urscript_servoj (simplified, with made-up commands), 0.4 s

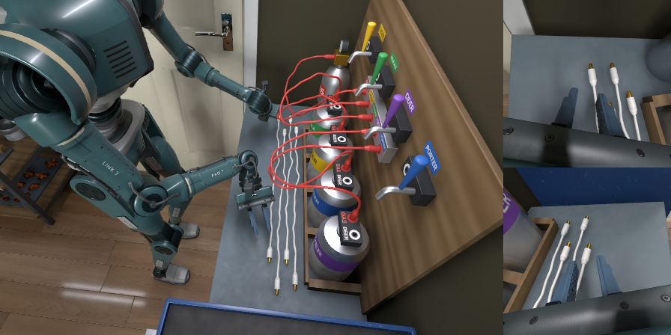R joints 20 4 -48 68 -33 -98 -67, 459 -194 72, 33 -73 -60, -93 -37 -5, 28. L joints 15 23 -34 84 -13 -88 -77, 460 332 71, 26 59 -76, 94 -33 7, 28. Torso joints 479. Base. Camera 454 -582 839, -5 63 -78, 99 10 2
right: servoj([0.3551, 0.0619, -0.8338, 1.1858, -0.5742, -1.7126, -1.1770])
right: rq_move(189)
left: servoj([0.2570, 0.4004, -0.5925, 1.4577, -0.2277, -1.5438, -1.3440])
left: rq_move(189)
set_torso([0.479])
set_base([0.000, 0.000, 0.0000])

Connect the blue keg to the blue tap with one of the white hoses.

right: servoj([0.4203, 0.0031, -0.8140, 1.0168, -0.5498, -1.6771, -1.1748])
left: servoj([0.3341, 0.3604, -0.6287, 1.3114, -0.2543, -1.5260, -1.3744])
set_base([0.000, 0.000, 0.0001])
